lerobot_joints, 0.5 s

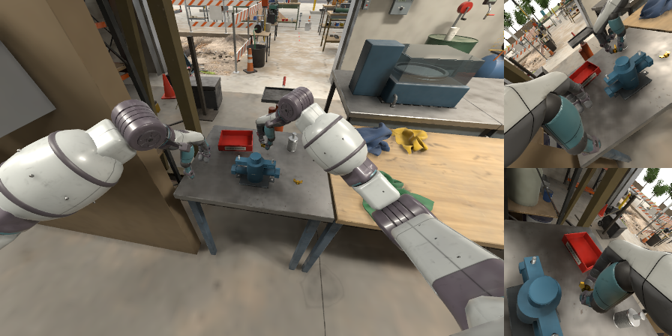R joints 66 34 -30 100 42 -82 13, 803 -203 141, 0 0 -100, 94 34 0, 2, tips 22 41 153, 24 73 155, 9 55 79. L joints 82 44 -58 119 51 -78 36, 679 73 187, 0 0 -100, -87 48 0, 63, tips 21 -16 153, 34 -99 155, 9 -100 155. Torso joints 462. Base. Head -12 45. Camera 205 -16 623, 69 -15 -71, -21 -98 0
{"right_j1.pos": 65.6, "right_j2.pos": 34.1, "right_j3.pos": -29.5, "right_j4.pos": 100.3, "right_j5.pos": 42.2, "right_j6.pos": -81.6, "right_j7.pos": 13.1, "right_grip.pos": 2, "right_thumb_x.pos": 21.8, "right_thumb_y.pos": 41.5, "right_thumb_z.pos": 152.9, "right_index_x.pos": 24.0, "right_index_y.pos": 73.0, "right_index_z.pos": 155.1, "right_middle_x.pos": 9.0, "right_middle_y.pos": 55.4, "right_middle_z.pos": 79.0, "left_j1.pos": 82.1, "left_j2.pos": 43.8, "left_j3.pos": -57.5, "left_j4.pos": 119.1, "left_j5.pos": 51.5, "left_j6.pos": -77.6, "left_j7.pos": 35.9, "left_grip.pos": 53, "left_thumb_x.pos": 21.3, "left_thumb_y.pos": -15.6, "left_thumb_z.pos": 153.4, "left_index_x.pos": 33.8, "left_index_y.pos": -98.5, "left_index_z.pos": 154.9, "left_middle_x.pos": 8.7, "left_middle_y.pos": -100.0, "left_middle_z.pos": 154.5, "t1.pos": 462.3, "forward.pos": 0.0, "left.pos": 0.0, "turn_left.pos": 0.0, "pan.pos": -12.0, "tilt.pos": 45.3}

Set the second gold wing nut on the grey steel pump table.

{"right_j1.pos": 60.6, "right_j2.pos": 36.4, "right_j3.pos": -28.6, "right_j4.pos": 90.8, "right_j5.pos": 48.1, "right_j6.pos": -69.6, "right_j7.pos": -1.3, "right_grip.pos": 0, "right_thumb_x.pos": 23.4, "right_thumb_y.pos": 53.6, "right_thumb_z.pos": 149.7, "right_index_x.pos": 25.9, "right_index_y.pos": 61.2, "right_index_z.pos": 151.5, "right_middle_x.pos": 9.0, "right_middle_y.pos": 54.6, "right_middle_z.pos": 79.5, "left_j1.pos": 84.3, "left_j2.pos": 44.4, "left_j3.pos": -57.0, "left_j4.pos": 110.7, "left_j5.pos": 58.7, "left_j6.pos": -72.1, "left_j7.pos": 23.0, "left_grip.pos": 51, "left_thumb_x.pos": 21.4, "left_thumb_y.pos": -17.6, "left_thumb_z.pos": 153.1, "left_index_x.pos": 33.7, "left_index_y.pos": -99.0, "left_index_z.pos": 154.1, "left_middle_x.pos": 8.7, "left_middle_y.pos": -98.6, "left_middle_z.pos": 155.0, "t1.pos": 462.4, "forward.pos": -0.1, "left.pos": -0.1, "turn_left.pos": 0.0, "pan.pos": -12.1, "tilt.pos": 45.3}
